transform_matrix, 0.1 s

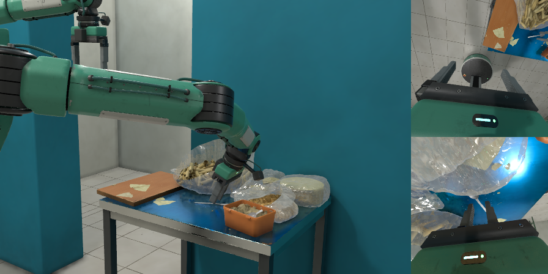R 695 -341 766, -4 41 -91, -100 -7 1, 27. L 575 56 1147, 0 0 -100, 0 -100 0, 110. Camera -469 -1044 1237, 82 53 -20, 54 -84 2
right matrix: 0.063 -0.997 -0.037 0.695 -0.909 -0.073 0.411 -0.341 -0.412 0.008 -0.911 0.766; gripper: 0.027
left matrix: 1.000 0.000 -0.002 0.575 0.000 -1.000 0.001 0.056 -0.002 -0.001 -1.000 1.147; gripper: 0.110

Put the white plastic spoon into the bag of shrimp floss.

right matrix: 0.056 -0.998 -0.029 0.694 -0.910 -0.064 0.410 -0.338 -0.411 0.004 -0.912 0.758
left matrix: 1.000 0.000 -0.001 0.575 0.000 -1.000 0.000 0.056 -0.001 0.000 -1.000 1.147
